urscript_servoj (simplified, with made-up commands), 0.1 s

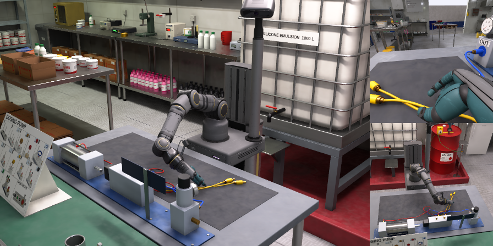R joints -8 59 17 61 44 67 -48, 488 317 914, -63 32 -71, 48 88 -4, 14, tips 13 21 104, 12 60 105, 6 36 62. Torso joints 527. Base. Camera 1543 1315 1696, -65 -68 -34, -72 70 -2
servoj([-0.1473, 1.0274, 0.2929, 1.0607, 0.7706, 1.1700, -0.8308])
rq_move(210)
set_thumb([0.013, 0.021, 0.104])
set_index([0.012, 0.060, 0.105])
set_middle([0.006, 0.036, 0.062])
set_torso([0.527])
set_base([0.000, 0.000, 0.0000])

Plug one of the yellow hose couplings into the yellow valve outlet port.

servoj([-0.1462, 1.0488, 0.2834, 0.9719, 0.7558, 1.2300, -0.7882])
rq_move(214)
set_index([0.012, 0.057, 0.105])
set_base([0.000, 0.000, -0.0001])
